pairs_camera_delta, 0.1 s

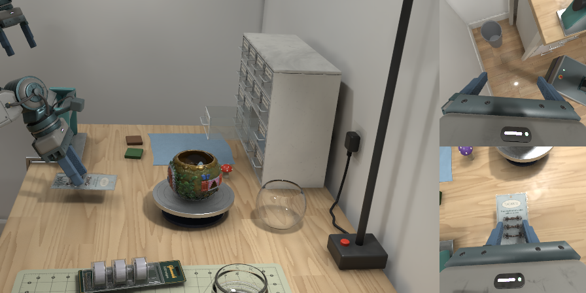R -312 63 1202, 43 81 40, 9 40 -91, 42. L -630 -314 1725, 36 89 27, -26 37 -89, 110. Camera 614, 7 -92 -39

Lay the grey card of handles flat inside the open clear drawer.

R: position x=+41 y=-39 z=-1 rotation rx=-0.3 ry=-1.1 rz=+1.7 grip=-4 | L: position x=+0 y=+0 z=+0
